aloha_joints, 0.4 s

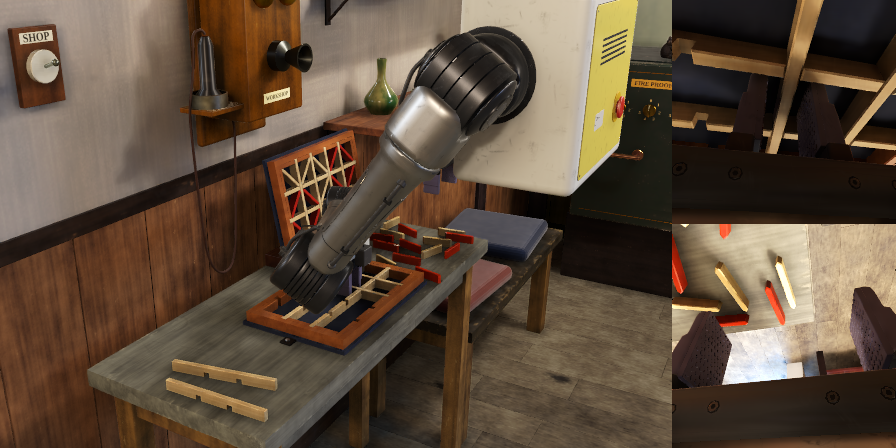R joints -5 60 -5 111 58 -92 20, 370 -470 133, 0 0 -100, 0 -100 0, 94. L joints 35 9 -73 91 36 -94 72, 381 -44 27, 0 0 -100, 1 -100 0, 27. Torso joints 346. Camera -315 1119 668, 49 -80 -35, -85 -53 -1
[0.611, 0.151, -1.274, 1.596, 0.623, -1.638, 1.265, 0.28, -0.083, 1.045, -0.083, 1.931, 1.019, -1.604, 0.351, 1.00, 0.346]

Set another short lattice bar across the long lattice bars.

[0.620, 0.153, -1.263, 1.627, 0.634, -1.670, 1.274, 0.34, -0.081, 1.044, -0.084, 1.931, 1.019, -1.604, 0.351, 1.00, 0.346]
